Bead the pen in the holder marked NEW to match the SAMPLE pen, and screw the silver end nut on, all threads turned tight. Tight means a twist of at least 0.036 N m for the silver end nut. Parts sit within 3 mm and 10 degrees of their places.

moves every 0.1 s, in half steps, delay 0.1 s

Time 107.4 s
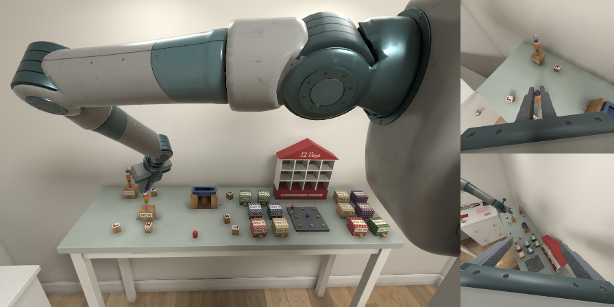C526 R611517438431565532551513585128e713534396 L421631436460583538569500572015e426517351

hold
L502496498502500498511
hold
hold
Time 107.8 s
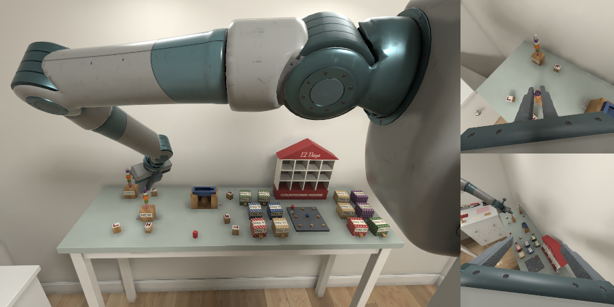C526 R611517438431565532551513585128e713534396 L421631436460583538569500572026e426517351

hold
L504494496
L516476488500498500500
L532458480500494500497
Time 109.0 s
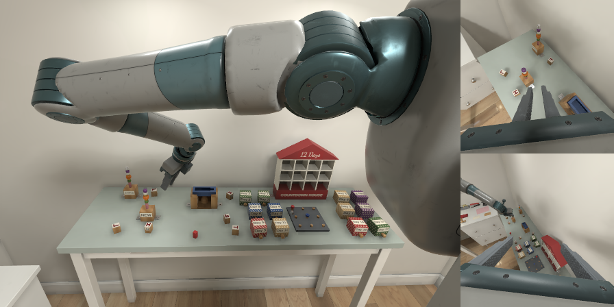C526 R611518439431565532551513585128e713534396 L448625434458586527537489592023e430527358

L606500503506454486500e540574560
L606500505506454486500
L606500505506454488500
L606500505506454486500
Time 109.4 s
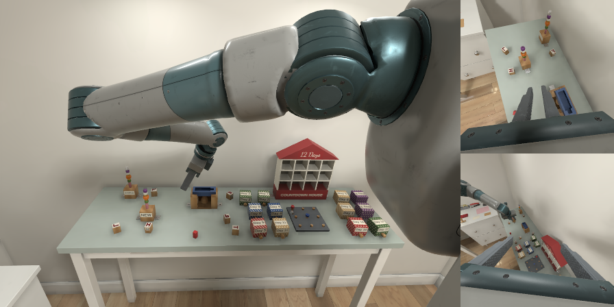C526 R611517438431565532551513585128e713534396 L466625435459589519510484598023e436539368

L606502503506454486500
L606502505506454486500
L606502505506454486500
L606500505506454486500
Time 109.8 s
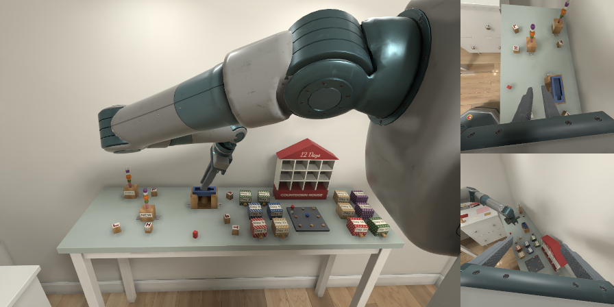C526 R611517438431565532551513585128e713534396 L483626437462592511482481596023e445551376

L606500505506454486500
L608500505506454486500
L608502505506454486500e568540555
L608502505506454486500e562520562
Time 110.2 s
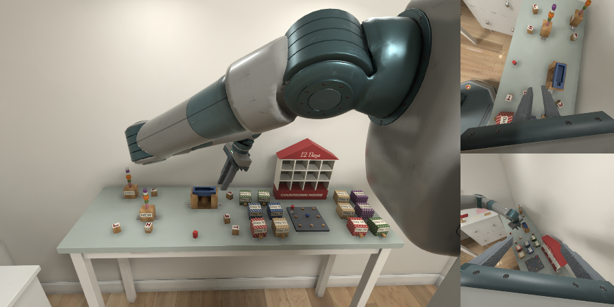C526 R611518438431565532551513585128e713534396 L501626438468595505455480587023e456561384

L606500507506454486500e557502566
L608500507506454486500e557496566
L608500507506452486500e554492564
L608500507506452486500e558498558
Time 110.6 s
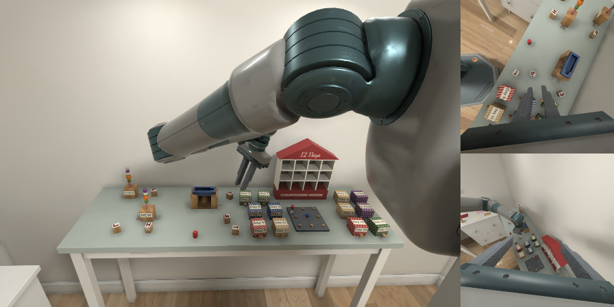C526 R611517438431565532551513585128e713534396 L521627440475597500430482569023e465561395

L606500507506454486500e556498552
L606500507506454484500e560508544
L608500507506454484500e562518536
L608500507506454484500
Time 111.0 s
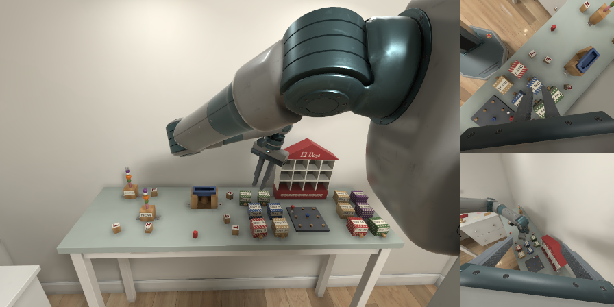C526 R611518438431565532551513585128e713534396 L537627441483598498414486549023e475561402

L608502507506454486500
L608504509506454486500
L608516509508454486500
L606532509508454486500
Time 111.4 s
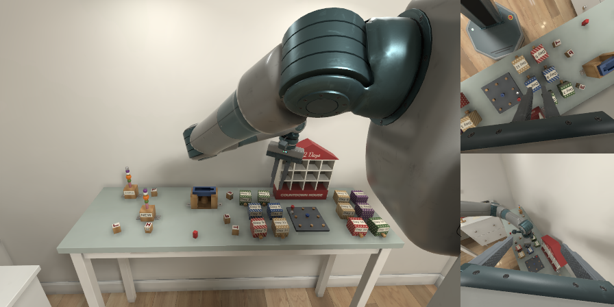C526 R612517438431565532551513585128e713534396 L555628443491600497403492524023e487568405

L592558509508460486500
L574580507506468488500
L550596504504478492500
L530598502
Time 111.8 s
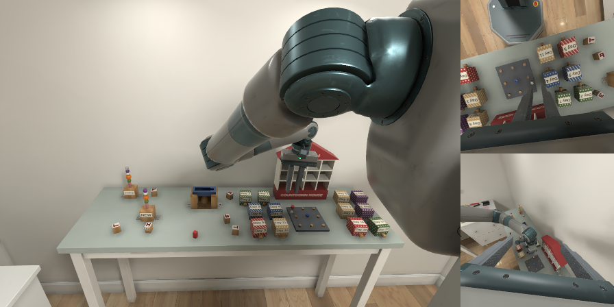C526 R612517438431565532551513585128e713534396 L571640445499600499400499500023e497577403

L514584500502494498500
L504564500
L500540498
L500524498
